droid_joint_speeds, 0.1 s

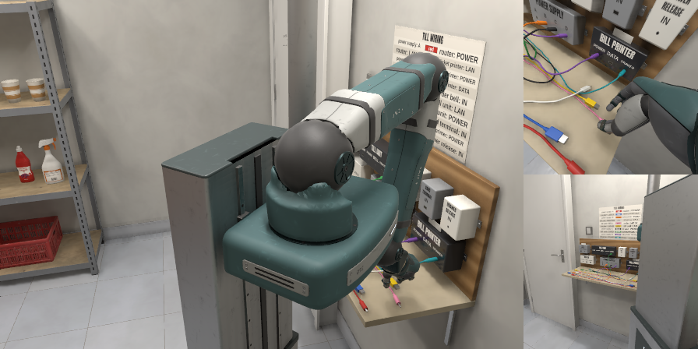R joints -82 74 125 -61 32, 86 395 941, -29 19 -94, 54 84 0, 13, tips 15 27 125, 15 66 125, 6 43 74. Torso joints 936. Base. Camera 341 -522 1664, -53 74 -41, 82 57 -3

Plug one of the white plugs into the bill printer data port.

[-0.14, -0.02, -0.14, 0.14, -0.59, 0.91, 0.000, -0.024, 0.010, 0.000, 0.017, 0.010, 0.000, 0.000, 0.000, 0.000, 0.000, 0.000, 0.00]
